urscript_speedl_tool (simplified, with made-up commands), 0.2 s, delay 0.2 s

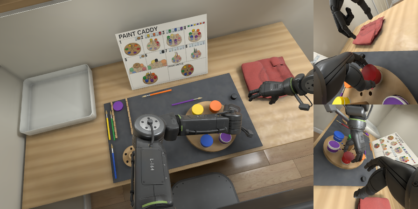R 363 742 323, -1 100 0, -96 0 29, 66, tips 12 0 105, 20 79 105, 5 79 105, -8 34 55, -18 33 50. L 252 814 274, 0 100 -3, -46 -2 -89, 46, tips 13 -11 104, 20 -70 105, 5 -69 105, -8 -36 47, -18 -35 43. Base. Camera 894, -8 91 40, 100 9 0

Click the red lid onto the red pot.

right: speedl(in_tool([0.000, 0.000, 0.000, 0.00, 0.00, 0.00]), a=5)
right: rq_move(45)
right: set_thumb([0.000, 0.000, 0.000])
right: set_index([0.000, 0.000, 0.000])
right: set_middle([0.000, 0.000, 0.000])
right: set_ring([0.000, 0.000, 0.000])
right: set_little([0.000, 0.000, 0.000])
left: speedl(in_tool([0.000, -0.001, 0.030, 0.00, 0.00, 0.00]), a=5)
left: rq_move(151)
left: set_thumb([-0.025, 0.224, 0.095])
left: set_index([0.011, -0.125, 0.030])
left: set_middle([0.002, -0.110, 0.039])
left: set_ring([0.000, 0.000, 0.000])
left: set_little([0.000, 0.000, 0.000])
set_base([0.000, 0.000, 0.00])
